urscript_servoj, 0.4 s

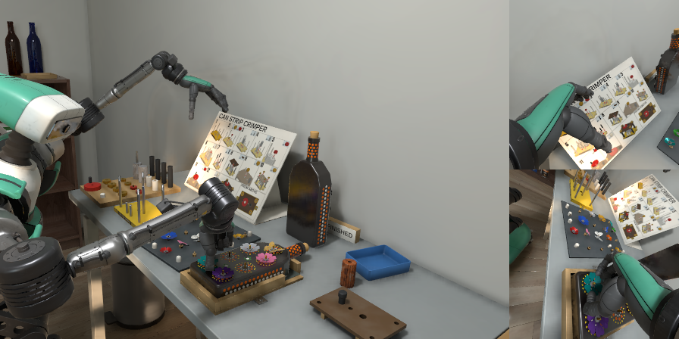R joints 124 71 -90 94 124 -79 -55, 550 -282 57, 0 0 -100, 20 98 0, 21, tips 16 21 106, 17 70 107, 6 43 70, -10 41 63, -22 39 57. L joints 140 55 -80 80 91 -75 35, 665 265 296, 20 -31 -93, -98 -4 -19, 96, tips 15 12 123, 21 -106 124, 4 -106 125, -13 -107 122, -28 -104 102. Torso joints 76. Base. Camera 354 -1146 555, 31 90 -30, 95 -31 4
servoj([2.1618, 1.2426, -1.5696, 1.6450, 2.1720, -1.3794, -0.9578]) # right
rq_move(199) # right
set_thumb([0.016, 0.021, 0.106]) # right
set_index([0.017, 0.070, 0.107]) # right
set_middle([0.006, 0.043, 0.070]) # right
set_ring([-0.010, 0.041, 0.063]) # right
set_little([-0.022, 0.039, 0.057]) # right
servoj([2.4485, 0.9623, -1.3927, 1.3999, 1.5891, -1.3095, 0.6188]) # left
rq_move(0) # left
set_thumb([0.015, 0.012, 0.123]) # left
set_index([0.021, -0.106, 0.124]) # left
set_middle([0.004, -0.106, 0.125]) # left
set_ring([-0.013, -0.107, 0.122]) # left
set_little([-0.028, -0.104, 0.102]) # left
set_torso([0.076])
set_base([0.000, 0.000, 0.0000])

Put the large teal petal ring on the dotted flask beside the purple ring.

servoj([2.1618, 1.2418, -1.5694, 1.6436, 2.1722, -1.3797, -0.9580]) # right
rq_move(179) # right
set_thumb([0.016, 0.016, 0.107]) # right
set_index([0.016, 0.077, 0.107]) # right
set_middle([0.006, 0.043, 0.072]) # right
set_ring([-0.010, 0.041, 0.064]) # right
set_little([-0.022, 0.039, 0.059]) # right
